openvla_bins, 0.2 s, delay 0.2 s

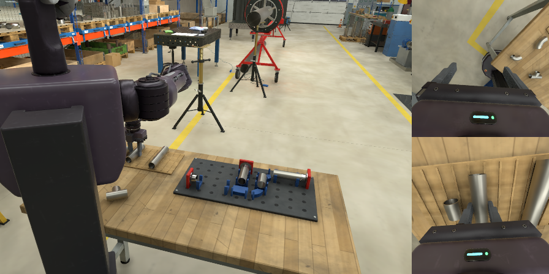R -332 75 1374, -2 90 44, 96 14 -23, 33. L -794 -68 1002, -3 90 44, 95 -12 30, 110. Base. Camera 713, 3 -90 -44

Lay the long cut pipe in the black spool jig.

132 104 116 128 126 128 54 128 128 128 128 128 128 255 128 128 128
